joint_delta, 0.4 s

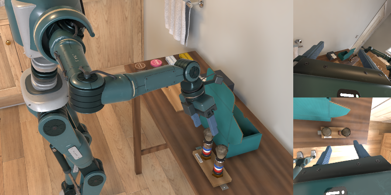R joints 57 97 -64 108 -107 70 4, 389 -545 217, 26 -25 -93, 19 -94 30, 70. L joints -1 75 33 136 -70 37 8, 388 209 520, 65 -76 -7, -73 -64 23, 110. Torso joints 481. Base. Camera -71 -1198 962, 29 72 -63, 93 -38 -1

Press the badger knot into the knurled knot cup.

done
